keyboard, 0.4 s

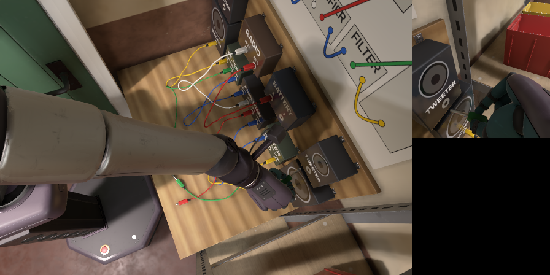R 210 606 89, 50 80 32, 53 1 -85, 2, tips 16 35 124, 16 58 126, 7 45 63, -10 43 56, -22 42 51. Base. Camera 892, 4 95 30, 100 -4 0

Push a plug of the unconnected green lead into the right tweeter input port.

> d3 r1 w3 k4 e8 j7 x2
